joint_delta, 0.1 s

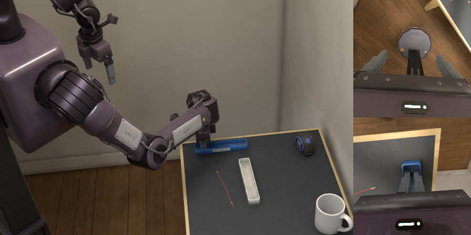R joints 26 6 -17 58 -54 -75 -75, 524 -135 817, 0 0 -100, 64 77 0, 7. L joints 138 24 -114 135 -57 29 -160, 307 61 1172, 0 0 -100, 0 -100 0, 110. Torso joints 871. Camera -349 -1135 2134, 46 59 -66, 73 -67 -10

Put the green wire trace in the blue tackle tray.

R498499504504495495502501
